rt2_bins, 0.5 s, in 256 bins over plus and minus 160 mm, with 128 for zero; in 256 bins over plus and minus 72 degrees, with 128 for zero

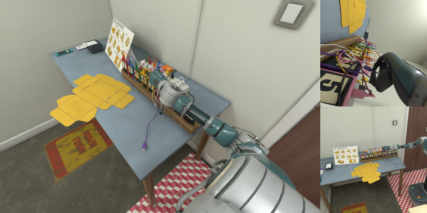R 591 -483 992, 45 -83 -33, 89 42 16, 0, tips 18 38 106, 19 53 108, 6 45 64, -10 43 57, -22 42 52. Base. Head -41 46. Camera 113 -58 1445, 52 -45 -72, -66 -75 0

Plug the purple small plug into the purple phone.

0 127 129 129 128 128 128 254 128 128 128 128 128 128 128 128 128 128 128 128 128 128 128 128 128 128 128 128
